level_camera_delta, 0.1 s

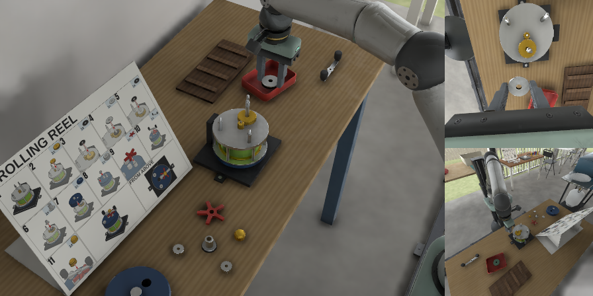R 118 865 1019, 0 100 0, -86 0 51, 40. Camera 1056, 0 74 68, 100 -1 0

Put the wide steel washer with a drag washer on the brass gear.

R461498472500500500490
